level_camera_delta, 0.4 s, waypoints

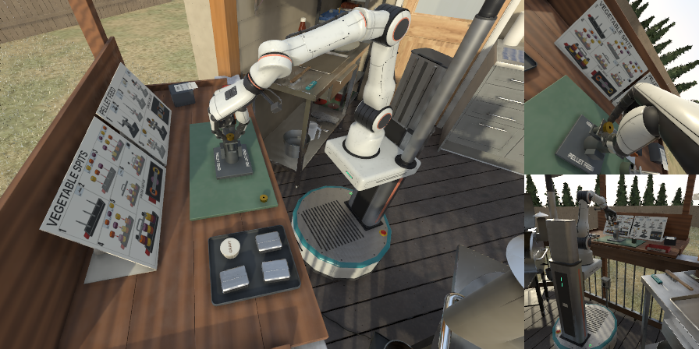R -108 506 682, -6 97 25, -98 -1 -20, 11, tips 21 43 176, 22 88 178, 9 62 105, -14 57 93, -30 56 84. Base. Camera 1649, 0 71 70, 100 0 0

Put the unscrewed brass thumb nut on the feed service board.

R501484499500500500489t501514496i502488496m500499492r500500493l502501493 B500500500
